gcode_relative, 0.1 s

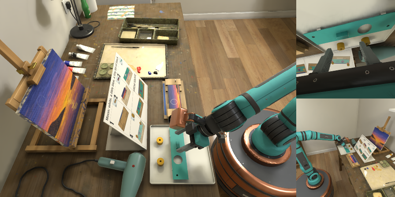R 646 46 63, 61 -14 -78, 21 98 0, 66. Base. Camera 811 361 763, -10 -62 -78, -98 21 -4

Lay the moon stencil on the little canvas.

G4 P0
